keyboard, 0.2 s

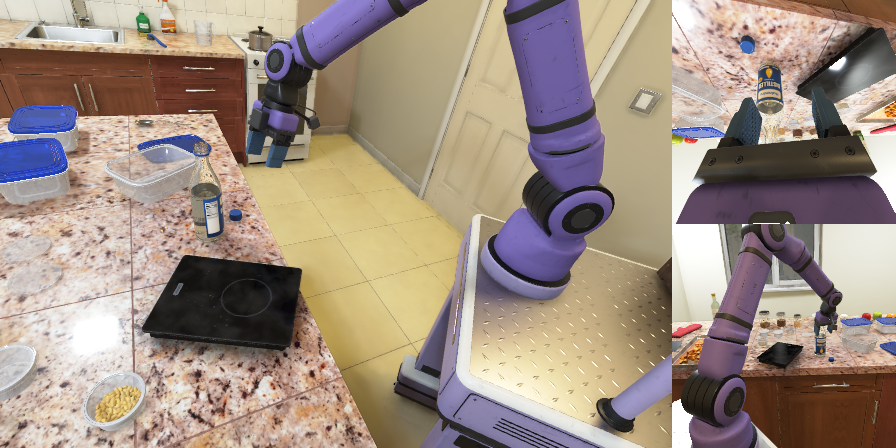R -111 341 680, -21 95 -23, 72 -1 -70, 63. Camera 543, 8 59 80, 99 -14 0

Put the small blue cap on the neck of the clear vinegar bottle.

> a28 f36 w17 k1 q5 j1 x3
